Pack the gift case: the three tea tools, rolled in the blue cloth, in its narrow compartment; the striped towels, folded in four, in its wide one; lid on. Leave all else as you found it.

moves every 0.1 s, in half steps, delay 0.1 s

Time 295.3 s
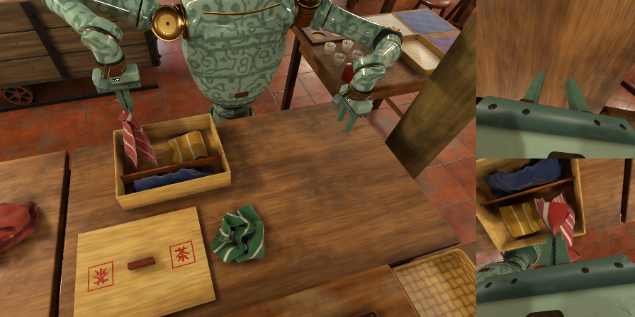C553 R419648401501600495404500473004e372588459 L591674411500600500474500596040e630631470

R482486495507500504500
R481488497507500504500
R481486497505500503500
R482486495506500501500
R482492495506500501500
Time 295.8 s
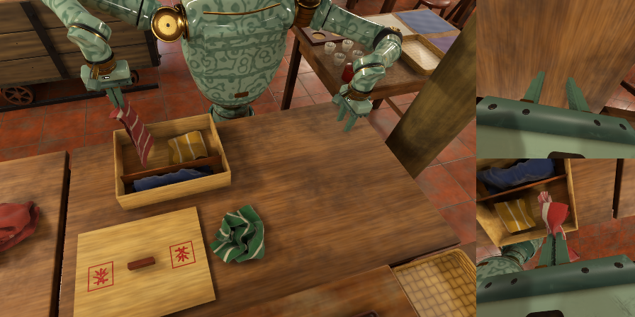C553 R415644399499600502404500473004e374584458 L591674411500600500474500596040e630631470

R484498496
R483500498
R483502498
R487502498
hold
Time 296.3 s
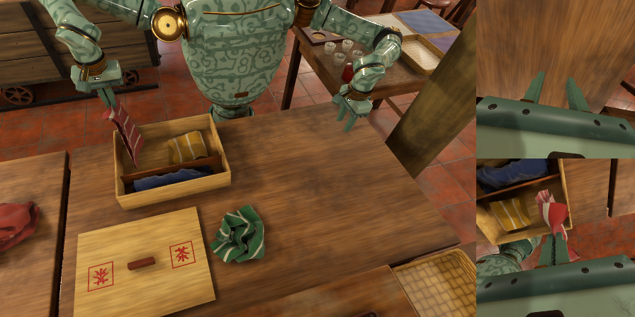C553 R410643398499600505404500473004e374584458 L591674411500600500474500596040e630631470

hold
hold
hold
hold
hold
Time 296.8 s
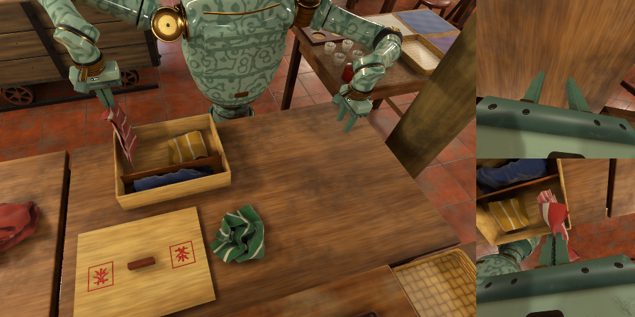C553 R409644398499600505404500473004e374584458 L591674411500600500474500596040e630631470

hold
hold
hold
hold
hold
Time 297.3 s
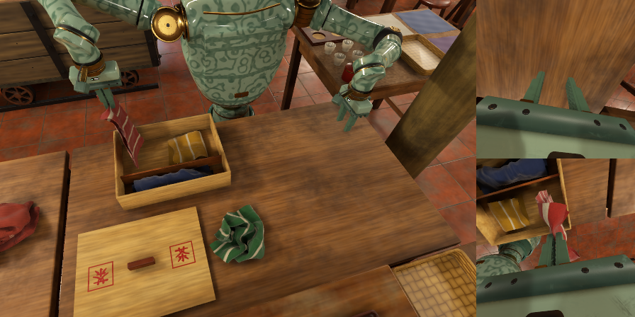C553 R409644398499600505404500473004e374584458 L591674411500600500474500596040e630631470

hold
hold
hold
hold
hold
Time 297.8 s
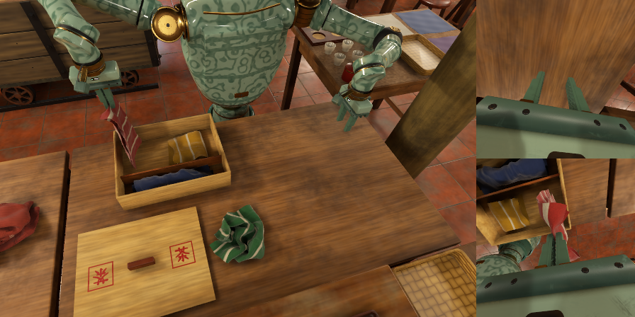C553 R409644398499600505404500473004e374584458 L591674411500600500474500596040e630631470

hold
hold
R490500497500496500500
R480502494500490500500e491518500
R476504494499488502500
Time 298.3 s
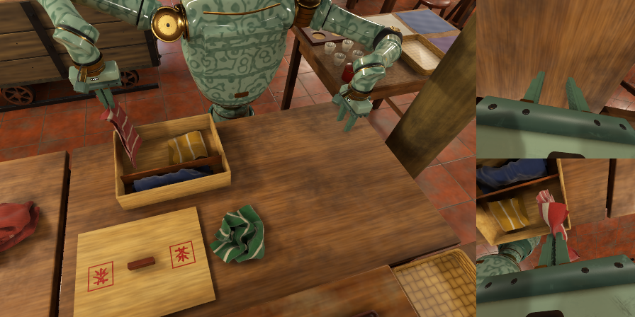C553 R408644398499600505404500472004e374585458 L591674411500600500474500596040e630631470

R475504496499490502500
R476502494500490500500
R478502495500490500500
R489508499499492502500
R502510501
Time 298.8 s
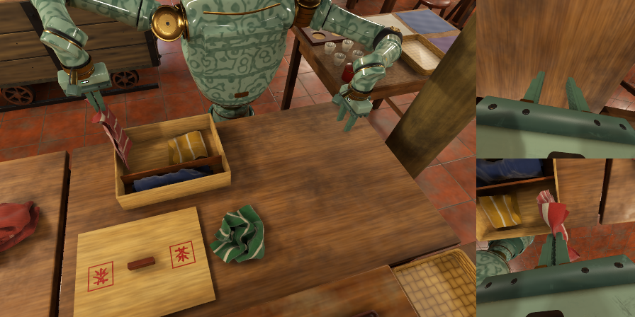C553 R402645396498600505408500462004e372589459 L591674411500600500474500596040e630631470

R508510502
R508510502
R512508504
R515504505
R517500506500502500500
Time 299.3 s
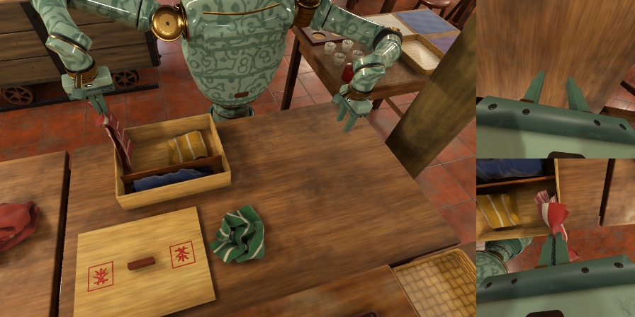C553 R403648396498600504408499460004e371590458 L591674411500600500474500596040e630631470

R519500507
R520502506
R518502505e499506493
R518500505501502498500
R520502506
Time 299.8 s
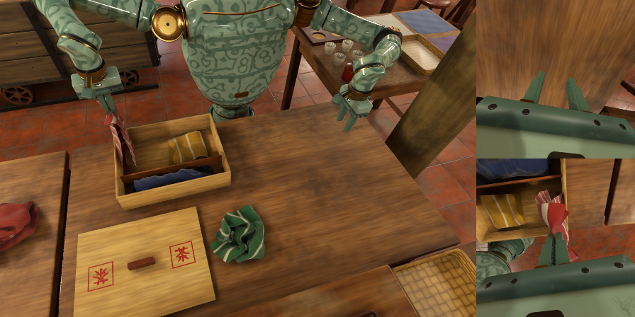C553 R408648398497600504408499461004e372590457 L591674411500600500474500596040e630631470

R519502507
R519502507498502499500
R518504505
R518504505498504499500
R520504506
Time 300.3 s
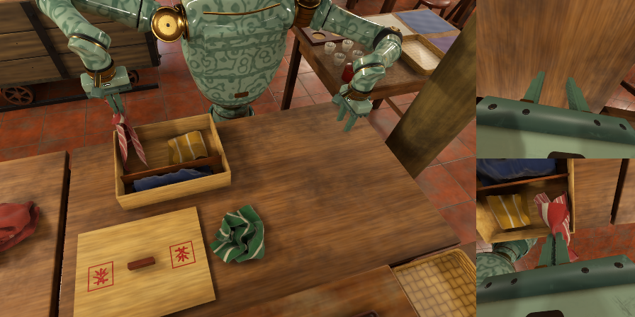C553 R413649399498600504407500463004e372589455 L591674411500600500474500596040e630631470

R519504507498502499500
R519504507498502499500
R518506505498504499500
R516508504e498508490
R518508505498502499500
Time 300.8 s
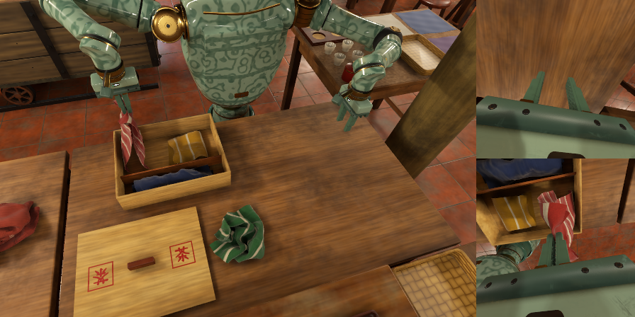C553 R419651401499600503406500466004e372589454 L591674411500600500474500596040e630631470

R517508506498504499500
R517508506498504499500
R516508504
R515510505498502499500
R513510505498504499500
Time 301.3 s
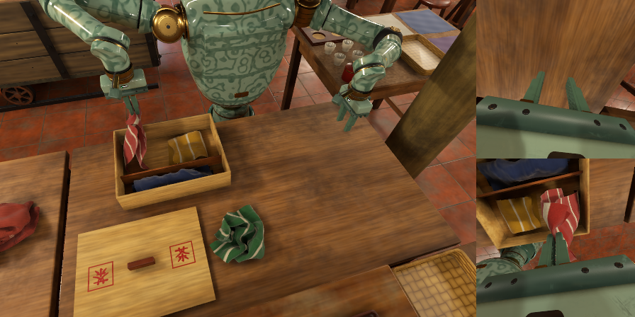C553 R423653402499600501405500469004e372590452 L591674411500600500474500596040e630631470

R513510505498504499500
R516510504
R514510503498502499500
R507506504
hold
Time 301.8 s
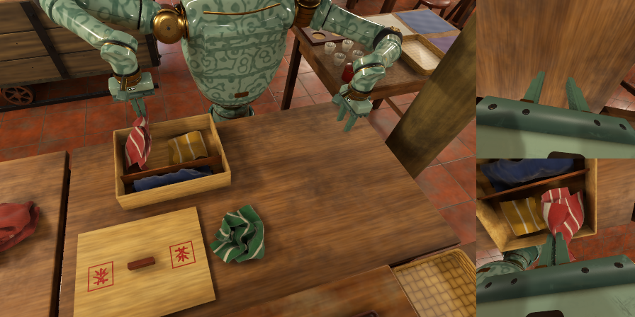C553 R427656403500600500404500472004e373591449 L591674411500600500474500596040e630631470

hold
R500500500
hold
hold
hold
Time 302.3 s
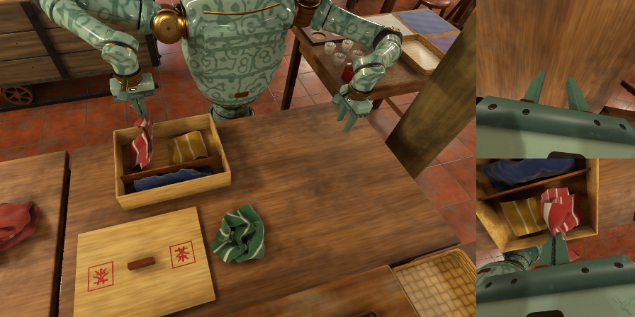C553 R428657403500600500404500472004e373591449 L591674411500600500474500596040e630631470

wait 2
R510500503
R521500506499502502500
R523502507e510494480
R524500506500502500500e507496481
R524500506
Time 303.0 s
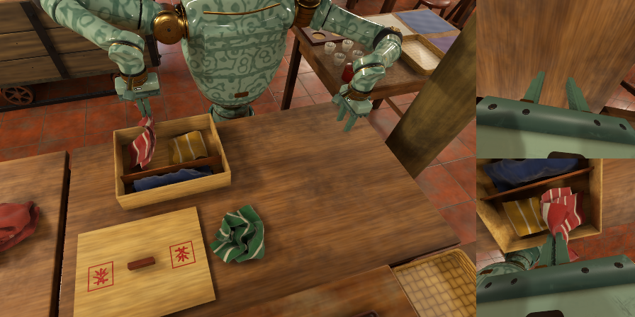C553 R431657404499600499404499473004e374590447 L591674411500600500474500596040e630631470

R523502507
hold
R504498502
hold
hold
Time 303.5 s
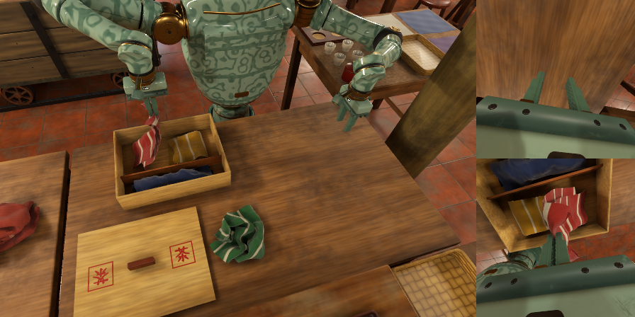C553 R436657405500600500404499473004e376588444 L591674411500600500474500596040e630631470

hold
hold
R489484499502502501500
R479468496
R476462494503500499500
R475464496e498494521
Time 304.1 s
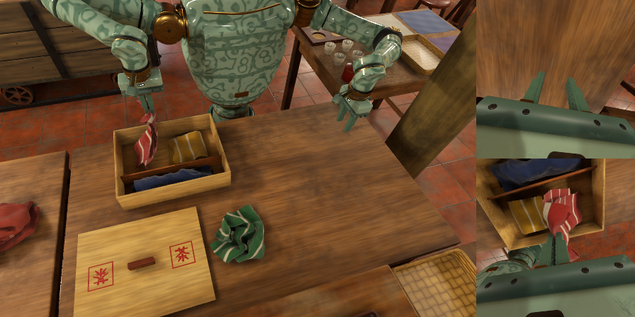C553 R433654404500600500403500474004e376587446 L591674411500600500474500596040e630631470

R475464496504500502500e500492518
R476462494
R476462494502500501500
R473464495502500501500
R471466494502498501500
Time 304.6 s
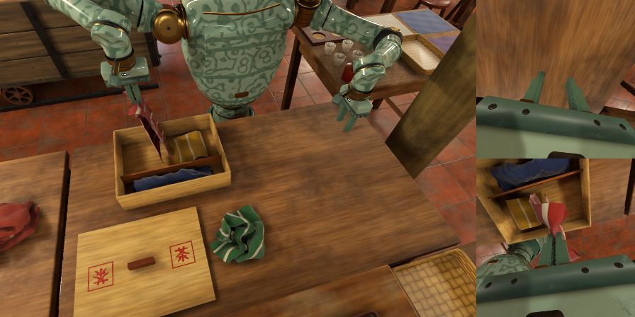C553 R427644403500600503404500474004e375584452 L591674411500600500474500596040e630631470

R468468493
R466468492500498500500
R468468493499496502500
R468470493e500496509
R468470493502498501500
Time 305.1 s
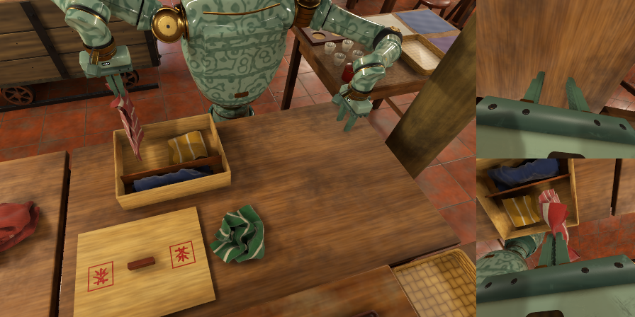C553 R418635400499600503404500471004e375582457 L591674411500600500474500596040e630631470

R468470493500496500500
R465470493499496502500
R462480492
R456492489500498500500
R454500490500498500500
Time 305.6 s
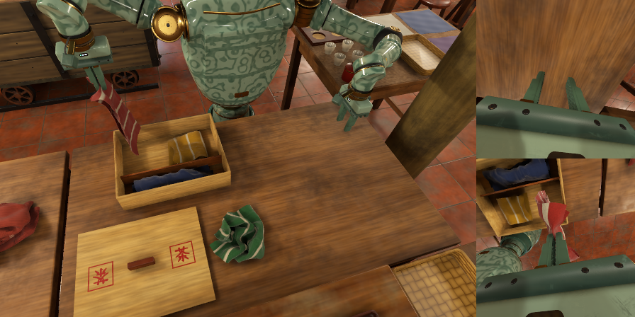C553 R407627397499600504405500469004e375581460 L591674411500600500474500596040e630631470

R454498490499498502500e491518500
R454496490499498502500
R454498488
R454498488500498500500
R455500491502496501500
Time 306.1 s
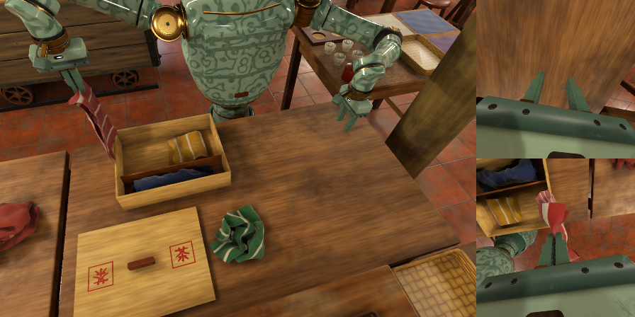C553 R394627394499600504406501467004e373585460 L591674411500600500474500596040e630631470

R471510494
R490520497499500502500
R496524498
R496524500e489524499
R496526500e490526497
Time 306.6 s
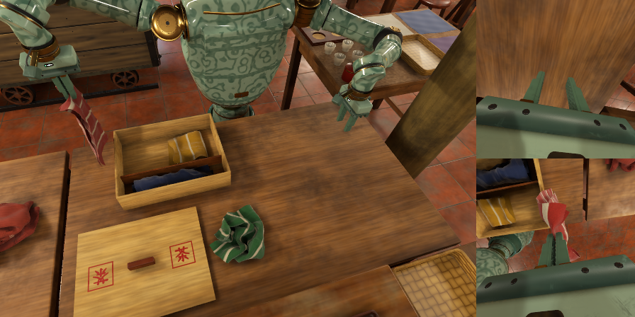C553 R389631392499600504406500466004e372588459 L591674411500600500474500596040e630631470

R496526500
R497524501
R497522501
R497512501
R500504500
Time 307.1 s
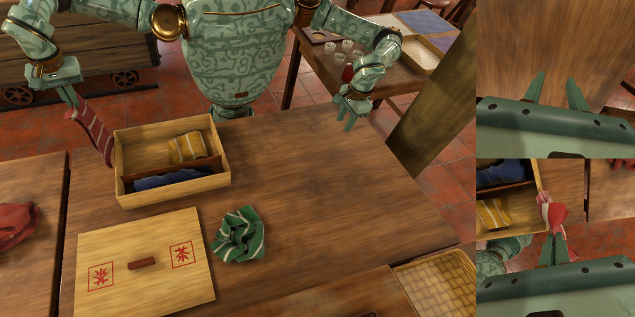C553 R388638392499600504406500466004e370594459 L591674411500600500474500596040e630631470

hold
hold
hold
hold
hold
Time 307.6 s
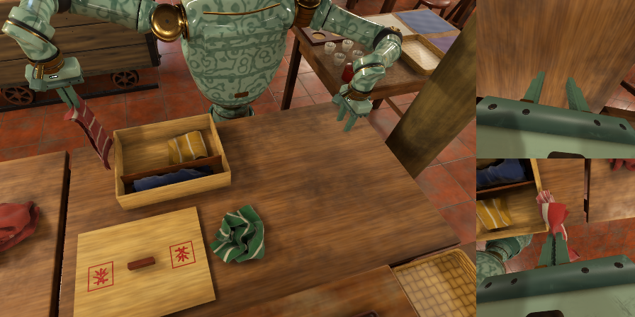C553 R388638392499600504406500466004e369594459 L591674411500600500474500596040e630631470

hold
hold
hold
hold
hold
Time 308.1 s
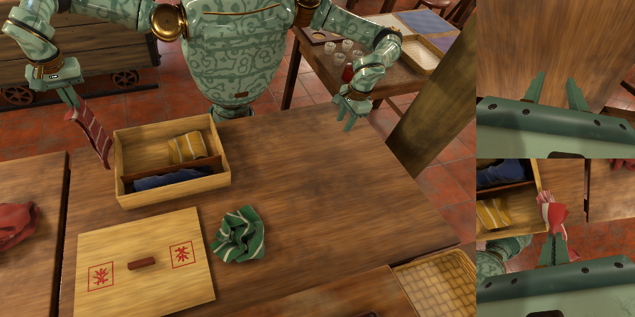C553 R388638392499600504406500466004e369594459 L591674411500600500474500596040e630631470

hold
hold
hold
hold
hold
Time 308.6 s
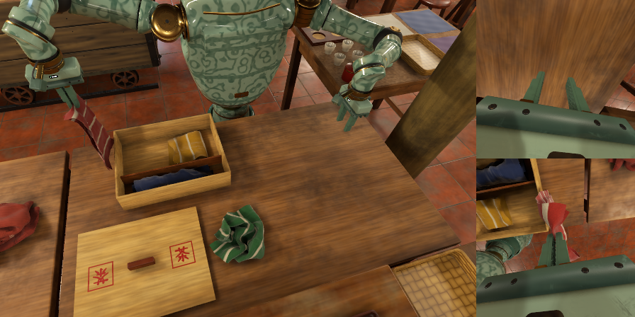C553 R388638392499600504406500466004e369594459 L591674411500600500474500596040e630631470

hold
hold
hold
hold
hold
R512502504
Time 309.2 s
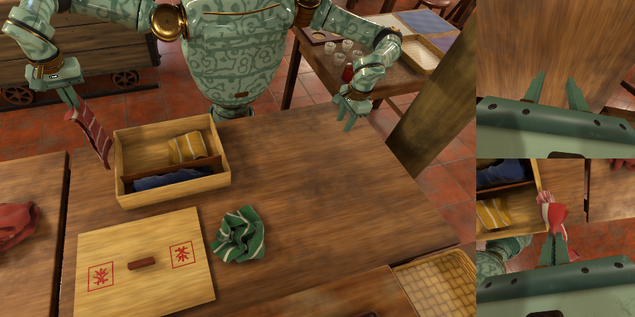C553 R388638392499600504406500466004e369594459 L591674411500600500474500596040e630631470

R523504507
R527504509498502499500
R527504509
R528506507498502499500
R528506507e498504499
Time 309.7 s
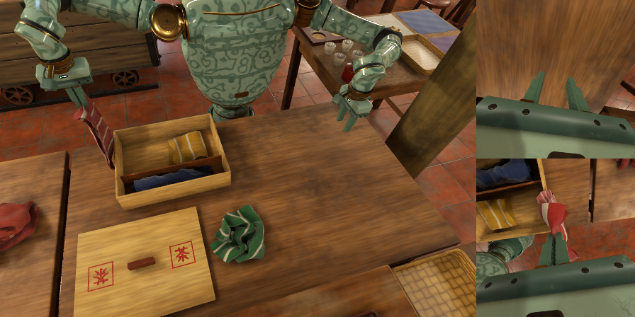C553 R394639394499600503406500466004e370593460 L591674411500600500474500596040e630631470

R528504507498502499500e498506499
R529504508498502499500e498504499
R525508508498502499500
R523512507
R521514506500502500500
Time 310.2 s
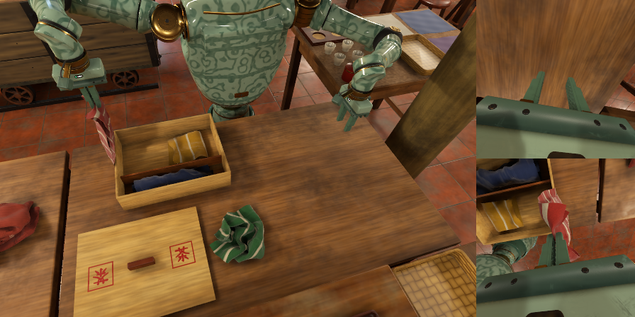C553 R401641396499600501405500469004e369594460 L591674411500600500474500596040e630631470

R521512506500504500500
R521512506
R521512506498502499500
R521512506498502499500
R521512506498504499500
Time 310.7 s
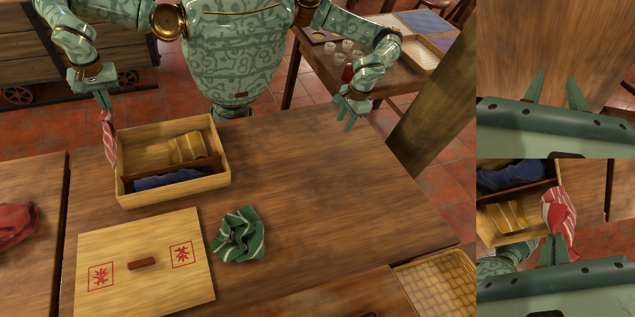C553 R407645397499600501404500471004e369595459 L591674411500600500474500596040e630631470

R521512506
R521514506500502500500
R521516506
R521518506
R521518506e497516487
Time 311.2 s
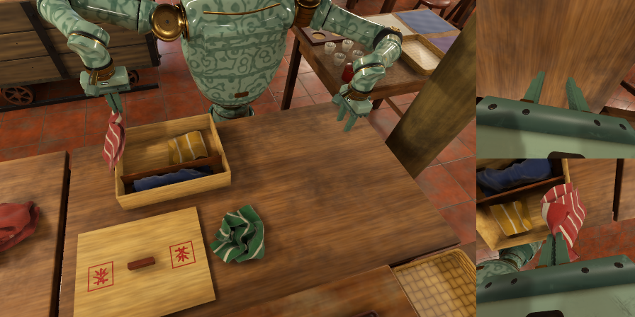C553 R413649399500600500404500473004e369596457 L591674411500600500474500596040e630631470

R521518506
R521518506
R523518507
R523518507
R522518505
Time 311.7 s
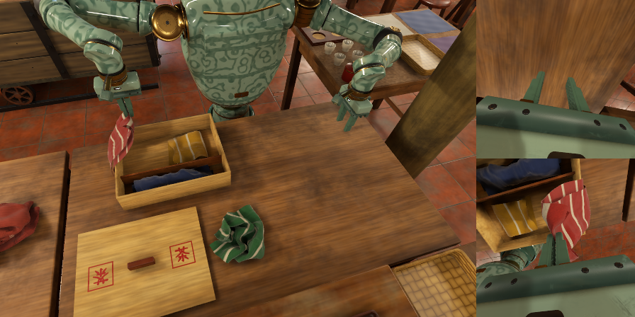C553 R419655401500600500404500473004e369600453 L591674411500600500474500596040e630631470

R518518505
R515516505
R517516506
R518516505
R516516504
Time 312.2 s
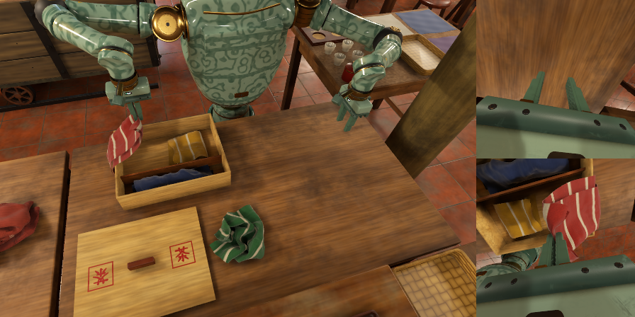C553 R424659402500600500404500473004e369604449 L591674411500600500474500596040e630631470

R515516505
R515516505e502530483
R515514505e502534483
R510508503e500518491
Re499508497
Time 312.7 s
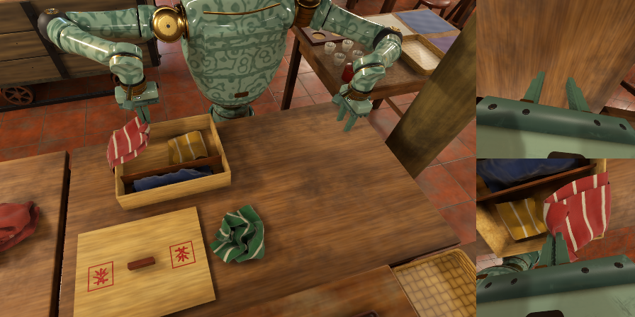C553 R429664403500600500404500473004e369611444 L591674411500600500474500596040e630631470

hold
hold
R500500500500502500500
hold
R499498502
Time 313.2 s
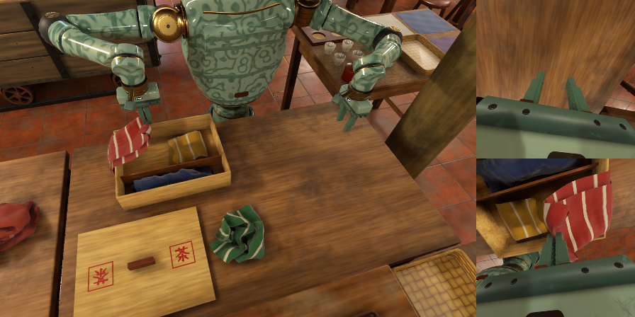C553 R429665403500600500404500473004e369612444 L591674411500600500474500596040e630631470

hold
R504504502
R509510505
R514516507
R516518508e506552483
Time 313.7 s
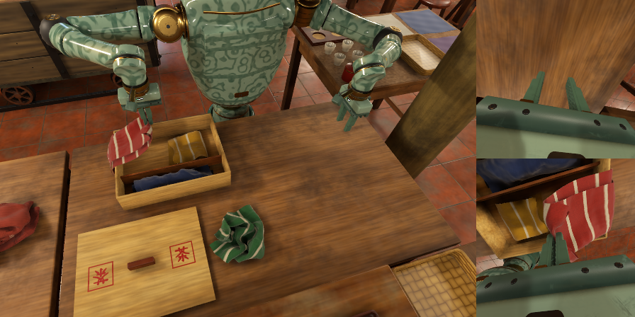C553 R430666404500600500404500474004e369614443 L591674411500600500474500596040e630631470

R517516506e506548483
R517516506
R517516506
R514516507
R516514508
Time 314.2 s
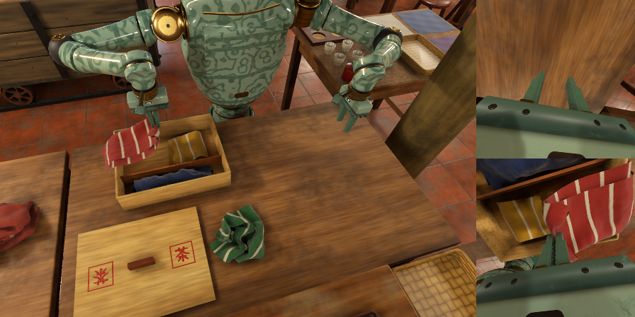C553 R435671405500600500403500474004e371627438 L591674411500600500474500596040e630631470

R517512506
R516510504
R516508504
R517508506
R517508506
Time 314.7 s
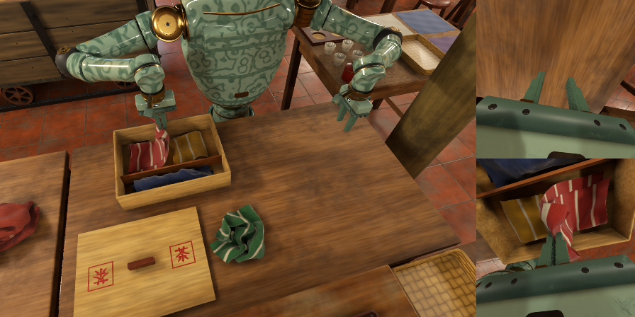C553 R439674407500600500404500474004e374634435 L591674411500600500474500596040e630631470

R515508505
R515508505
R515508505
R515506505
R516504504
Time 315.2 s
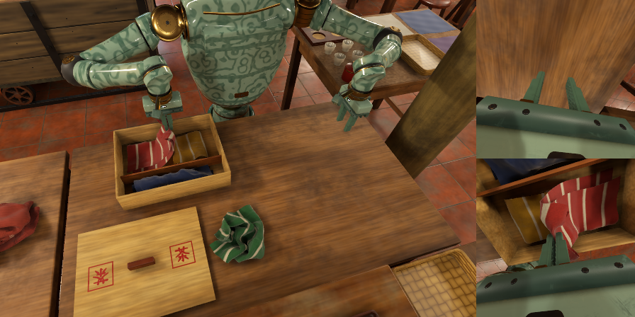C553 R444677408500600500404500474004e377638431 L591674411500600500474500596040e630631470

R516504504
R516504504
R516504504
R512502504502500501500
R505500503
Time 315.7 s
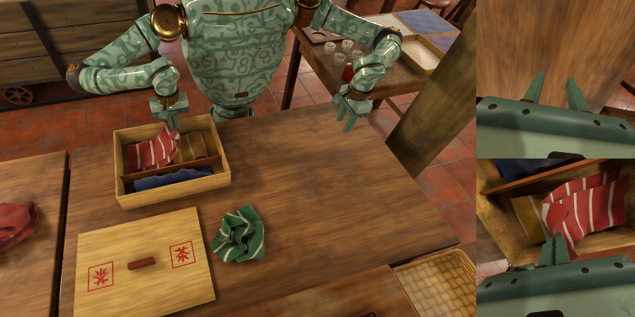C553 R448678409500600500403500474004e381642427 L591674411500600500474500596040e630631470

hold
hold
hold
hold
R492504498498500499500
R484510496
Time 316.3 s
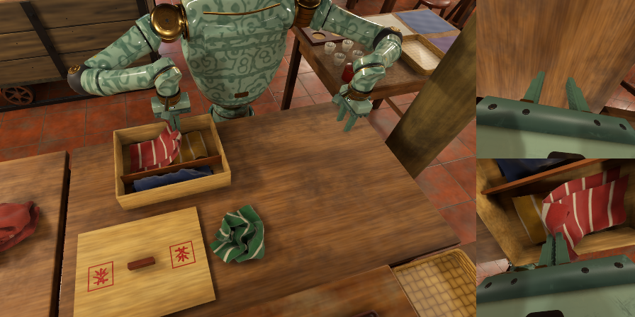C553 R449678409500600500404500474004e382642426 L591674411500600500474500596040e630631470

R482512495e488506523
R483512494e489506521
R481508493e486498520
R479502494497498501500e486492518
R479502494
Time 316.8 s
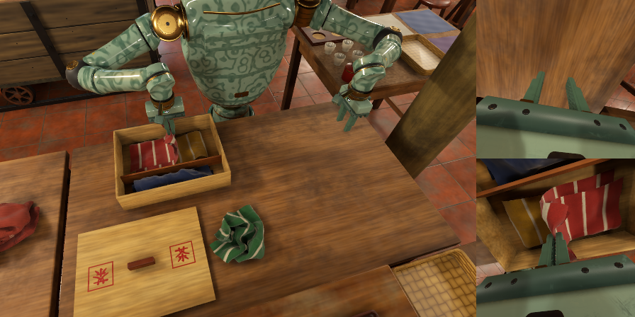C553 R444681407500600500404500474004e378642432 L591674411500600500474500596040e630631470

R479502494500500500500
R479500492
R478500491
R477504493
R474508494
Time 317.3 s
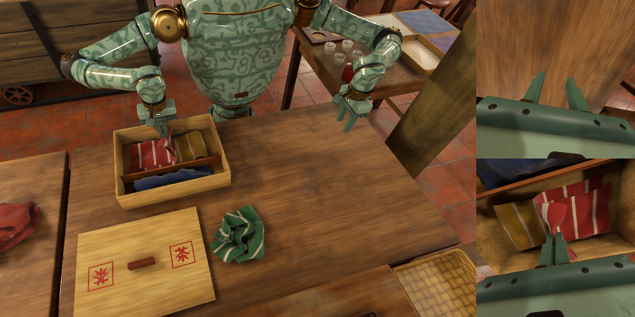C553 R438682405500600499404500473004e374638437 L591674411500600500474500596040e630631470

R472508493
R473508491e488478519
R473508491e491484518
R475508492e491488518
R479512494e495500515
